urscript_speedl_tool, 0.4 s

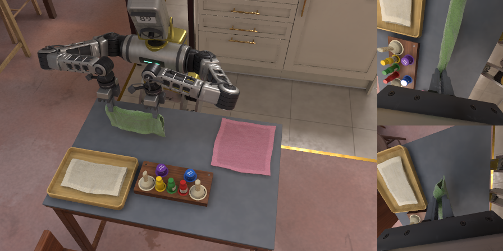R -354 1112 1014, -3 99 -11, 22 12 97, 10. L -168 1112 971, -2 99 -11, 22 12 97, 4. Base. Camera 1300, -2 77 63, 100 3 0

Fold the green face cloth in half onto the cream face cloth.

speedl(in_tool([0.138, -0.053, -0.005, 0.15, -0.01, 0.00]), a=5) # right
rq_move(237) # right
speedl(in_tool([0.138, -0.052, -0.007, 0.15, 0.00, 0.00]), a=5) # left
rq_move(245) # left
set_base([0.000, 0.000, 0.000])
